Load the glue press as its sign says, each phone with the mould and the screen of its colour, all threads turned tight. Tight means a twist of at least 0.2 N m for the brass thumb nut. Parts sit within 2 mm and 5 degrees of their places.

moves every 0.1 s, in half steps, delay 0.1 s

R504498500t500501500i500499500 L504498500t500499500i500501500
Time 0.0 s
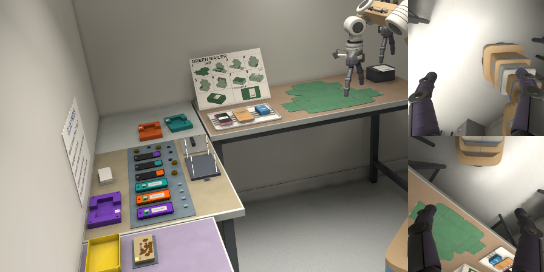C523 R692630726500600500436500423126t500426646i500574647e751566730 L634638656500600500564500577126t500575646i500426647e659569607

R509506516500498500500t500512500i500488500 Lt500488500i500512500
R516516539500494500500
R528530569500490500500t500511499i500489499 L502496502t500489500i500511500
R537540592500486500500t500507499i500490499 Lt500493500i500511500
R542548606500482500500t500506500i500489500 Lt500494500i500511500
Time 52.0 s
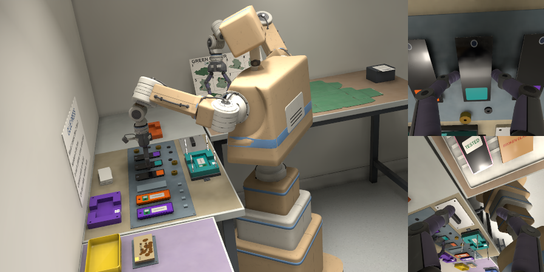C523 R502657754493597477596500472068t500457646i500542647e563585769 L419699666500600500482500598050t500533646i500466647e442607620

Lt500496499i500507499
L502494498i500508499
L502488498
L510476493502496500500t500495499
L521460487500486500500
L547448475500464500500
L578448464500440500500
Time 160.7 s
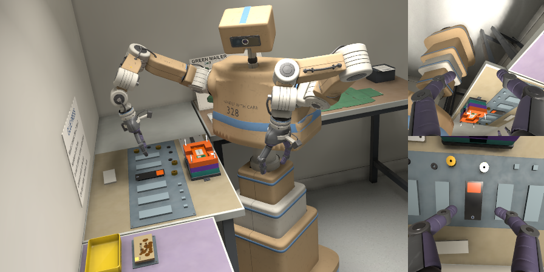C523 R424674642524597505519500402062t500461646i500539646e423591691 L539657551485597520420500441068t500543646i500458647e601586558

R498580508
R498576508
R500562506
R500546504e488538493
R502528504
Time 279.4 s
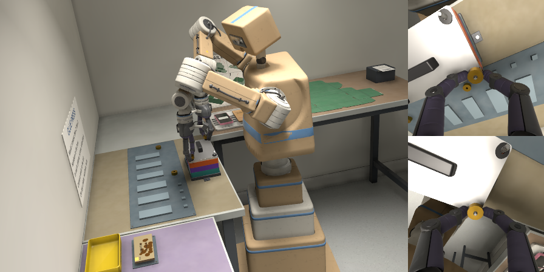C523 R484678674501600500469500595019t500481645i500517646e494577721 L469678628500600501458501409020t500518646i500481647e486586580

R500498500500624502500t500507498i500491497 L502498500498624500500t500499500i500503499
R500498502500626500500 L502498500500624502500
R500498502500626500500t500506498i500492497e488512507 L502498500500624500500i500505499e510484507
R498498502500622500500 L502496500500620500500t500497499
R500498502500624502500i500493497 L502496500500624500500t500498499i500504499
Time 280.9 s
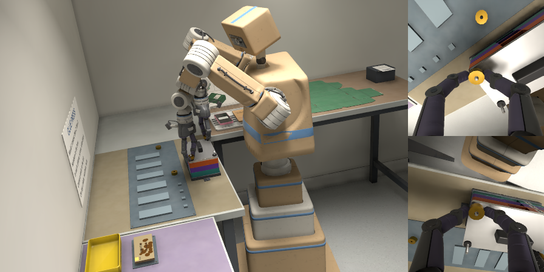C523 R484678674500600500523500403020t500482645i500519646e486587725 L469678628500600500549500587020t500519646i500483646e494576587

R502498502500620500500i500492498 L504498498500620500500i500507498
R502498502500612500500t500502499i500493498e492512502 L504498498500612500500
R502498502500596500500 L502496498500594500500i500506498
R502498500500558500500i500494498 L502496498500558500500t500495499
Ri500493498 L502498498
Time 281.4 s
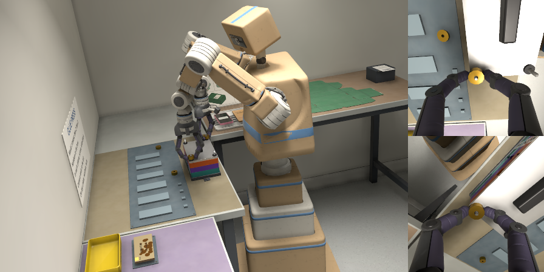C523 R484678674500600500433500426021t500482645i500519647e483590725 L469678628500600501600500509020t500519646i500482646e495575588

R502498502500504500500 Li500506498
Rt500504498i500491497 Lt500496499i500505499
Rt500504499 Lt500497499i500504499
Rt500503499i500493498 Lt500498499i500503499
R502498502500496500500t500501500i500498500 L502498498498496500500t500499500i500501500
R502498502500492500500t500499500i500501500 L502498498498492500500t500501500i500499500
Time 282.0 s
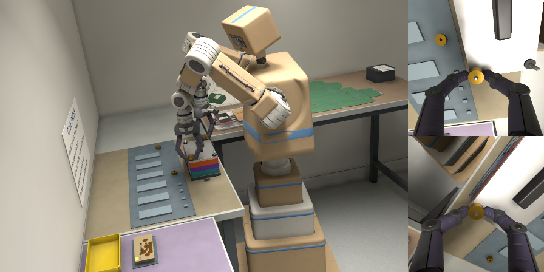C523 R484678674500600500429500429020t500482645i500519646e483591725 L469678628500600501600500504021t500519646i500481646e495574588

R502498502500480500500t500496500i500503500 L502498500500480500500t500503500i500497500
R502498500500464500500i500503500 L502498500500462502500t500504500i500496500
R502498500500430500500e506490496 L502498500500430502500
R502498500500400502500i500502500 L502496500500400500500t500502500
R504498500500382500500t500499500 L502496500500382500500
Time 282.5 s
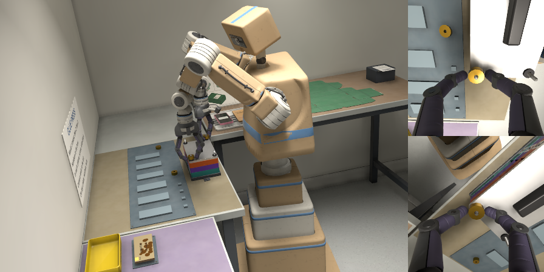C523 R484679674500600500452500412027t500478645i500522647e484590725 L469678628500600500594500533028t500523646i500478647e494575588

R502498500500378500500 L502498502500380500500
R502496500500382500500e512484495 L502498502500382500500e490514493
R502498502500380500500 L502498500500380500500
R504498500500382500500 L502496500500382500500
R502498500500378500500 L502498500500380500500
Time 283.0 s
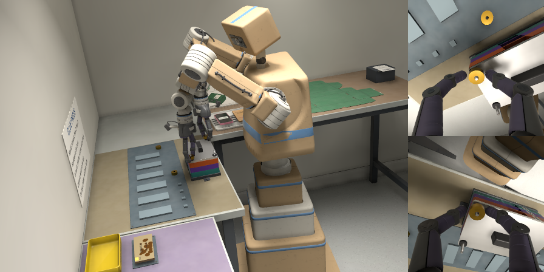C523 R484679674500600500555500416029t500477645i500523647e486586724 L469678628500600500516500599030t500524646i500477647e491579584

R502496500500380502500t500499500e512484495 L502498500500382500500
R502496500500382502500 L502498502500382500500e490512497
R502498500500382500500 L502498502500382500500
R502498502500378500500 L502498500500378500500
R502498502500380500500e512488495 L502498500500382500500
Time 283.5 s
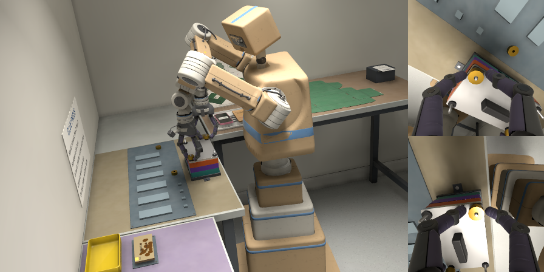C523 R484678674500600500599500511030t500476645i500523647e489582723 L469678628500600500420500560030t500524646i500477647e488583582

R502498500500382500500 L502498502500382500500
R502498500500380500500 L504498502500380500500e492514498
R502496502500378500500 L502496500500378500500
R502496502500380500500 L502496500500380498500
R502498500500382500500e512486493 L502498502500382498500
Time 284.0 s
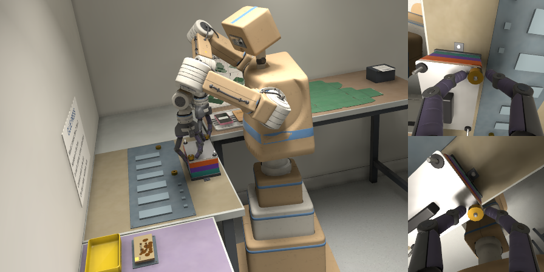C523 R484678674500600500536500593030t500476645i500523647e492579722 L469678628500600500410500457030t500524646i500477647e486587580

R502498500500382500500 L502500502500382500500
R504498500500378500500 L502498500500380500500e492512498
R504498502498378500500 L504498500500380500500
R502498502498380500500 L504496502500380500500e498502502
R502498502500380500500 L502498502500380500500e502498504
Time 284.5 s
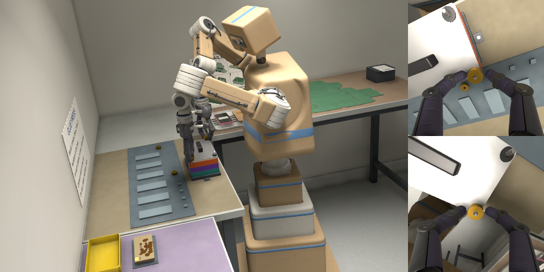C523 R484678674500600500427500568030t500476645i500523647e495575720 L469678628500600500506500400030t500524646i500477647e483590579

R502498500500382500500 L502498500500382500500
R502496500500390500500e513488489 L502498500500390500500
R500498500500406500500 L502496500500406500500
R500498500500440500500 L502498500500440500500
R502498500500476500500
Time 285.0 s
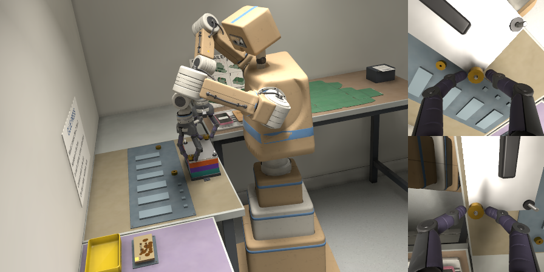C523 R484679674500600500402500480030t500476645i500523647e498573717 L469678628500600500585500447030t500524646i500477647e482592578

L502498502500496500500
hold
R502498502
Rt500504501i500495500 Lt500494500i500505500
R502498502500502500500 L502498500500502500500
R502498502500504500500t500504500i500495500 L502498500500504500500t500494500i500505500
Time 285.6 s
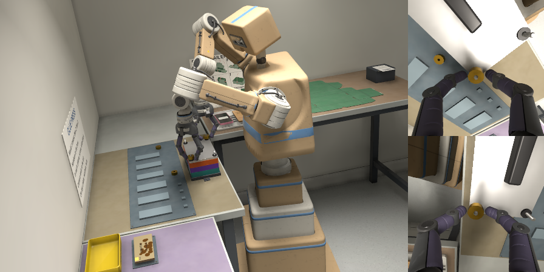C523 R484678674500600500403500475027t500478646i500521647e498573717 L469678628500600500587500451025t500521646i500479647e482592579

R502498502500508500500t500506500i500495500 L502496500500508500500t500499500i500505500
R502498500500518500500i500498500 L502496500500518500500t500494498i500507498
R502498500500554500500t500510496i500486494 L502498502500552500500t500484493i500522490
R502498500500594502500t500519491i500471486 L502498502500590500500t500474487i500535480e508486506
R502498502500614502500t500527485i500461476e488510509 L502498502500610502500t500472485i500538477
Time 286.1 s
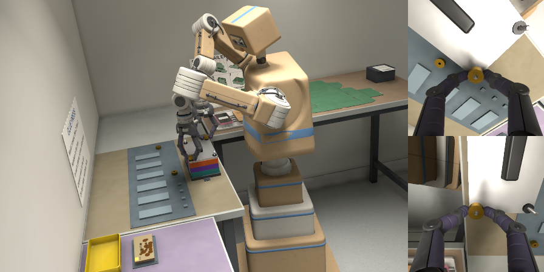C523 R484678674500600500400501494020t500482647i500518647e498573718 L469678628500600500577500436019t500518646i500482647e482592579

R502496502498616500500i500463478 L504496500500614502500
R502496500498616500500t500527486i500463478 L504496500500612500500t500473486
R500496500500616500500e488510505 L502496500500612500500i500538478
R500496502502618500500 L504496500500614500500
R500496502502618502500 L504496500498614500500e511482509
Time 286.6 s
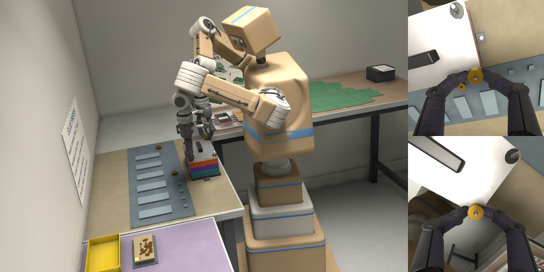C523 R484679674501600500445501583017t500482646i500516646e494576720 L469679628500600501486501401017t500516645i500483646e485588579

R500496502500618502500 L504496500498614500500
R500496502500616502500 L504496500500612500500
R498496504500618500500e488512507 L504496500500614500500
R498496504500618500500 L504496498498614500500
R500496504500618500500 L504496498498614502500e513482511
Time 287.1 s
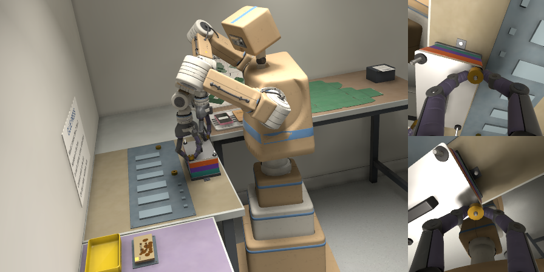C523 R484679674500600500555500584017t500482646i500516646e491580722 L469679628500600501404500471017t500517645i500483646e487584582

R500496504502618500500 L504496498500614500500
R500496504502618500500 L504496498500614500500
R500496506502616500500e490510505 L502496498500612500500
R500496506502618500500 L502496498498612502500
R500496506502618500500 L502496498500612502500e513484511
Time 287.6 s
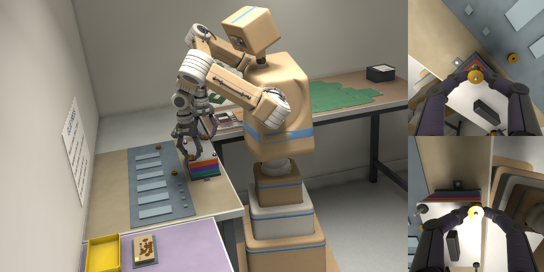C523 R484679674500600500600500492017t500483646i500517646e488584723 L469679629501600501426500568017t500517645i500483646e490580584

R502496506500616500500 L502496496500612502500
R502496506500616500500e492512506 L502496498500612502500
R502496506500616500500 L500496498498612500500
R502496504502616500500 L500496498498612500500
R502496504502610500500 L500496498500606502500
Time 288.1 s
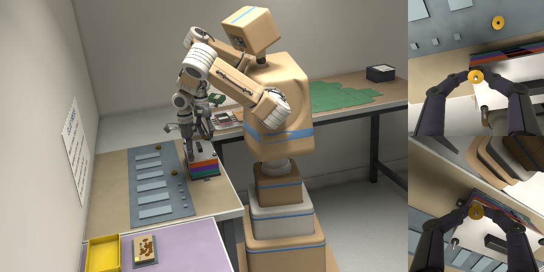C523 R484679674500600499542500409017t500483645i500517646e485587724 L469679628501600500519500598017t500517645i500483646e493577587

R504496504500594500500e494508502 L500496498500592502500e498500498
R504496504500560500500 L500496498500558500500
L500496500500522500500
hold
hold
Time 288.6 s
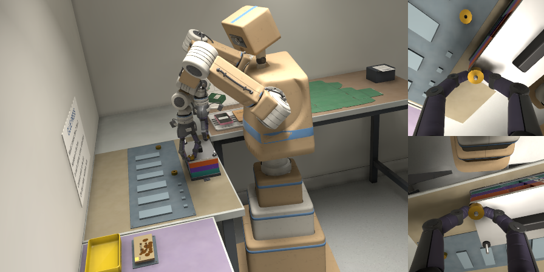C523 R484679674500600500489500401017t500483645i500517646e484588725 L469679628500600500566500575017t500517645i500483646e493576587

R504496504500510500500 L500496500500510500500
R504496504500522500500 L500496500500522500500
R504496504500546500500 L500496500500548502500
R504496504500568500500 L500496500500572502500
R502496504500576500500 L500496500500580502500
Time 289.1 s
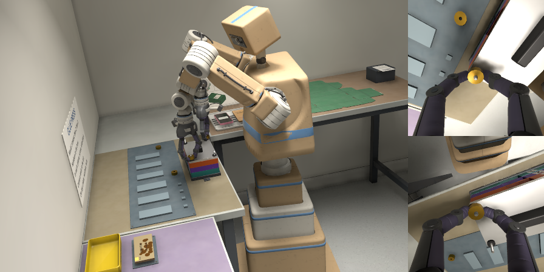C523 R484679674500600500472499404017t500483645i500517646e484589725 L469679628500600500579500562017t500517645i500483646e493576587

R502496502500568498500e498506500 L500496500500574500500
R502496502502544498500 L500496500500546500500
L500496500500518500500
hold
hold
